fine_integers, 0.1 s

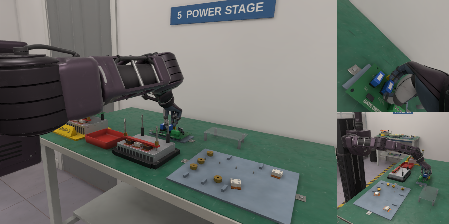R 677 19 45, 0 0 -100, 100 1 0, 31, tips 12 17 104, 20 62 105, 5 61 105, -9 35 47, -18 35 43. Base. Camera -59 -476 324, 80 55 -24, 57 -82 2
67719,1945,4533,22032,22357,19,3142,1234,1750,10424,2005,6171,10529,493,6133,10491,-867,3515,4718,-1838,3508,4272,0,0,0

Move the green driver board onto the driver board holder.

67698,1908,4560,22046,22352,19,4152,1254,1218,10432,2006,6699,10536,492,6665,10495,-866,3364,5125,-1790,3359,4529,0,-1,-4
